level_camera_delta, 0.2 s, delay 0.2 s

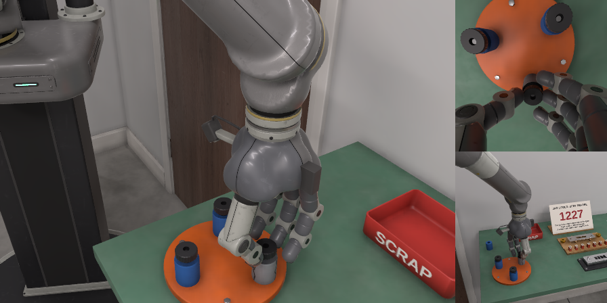R 51 440 441, 0 100 0, 70 0 71, 24, tips 0 -22 175, 30 15 176, 0 25 179, -30 15 176. Base. Camera 1315, 0 56 83, 100 -1 0

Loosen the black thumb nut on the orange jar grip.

R502501499500403501485t500509497i500500500m500489497r500501500 B500500500
